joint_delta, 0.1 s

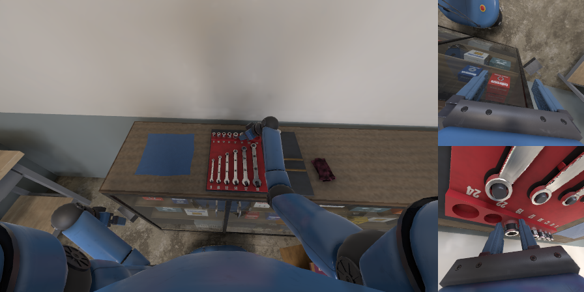R joints 4 28 76 24 -79 -43, 696 -172 1046, 43 37 -82, -64 76 0, 34. L joints 54 -8 123 6 -110 -52, 278 449 1002, 12 0 -99, 0 100 0, 94. Torso joints 825. Base. Camera 104 -3 1743, 60 -3 -80, -5 -100 0

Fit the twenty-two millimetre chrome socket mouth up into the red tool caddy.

R500503518498480509509 B500500500
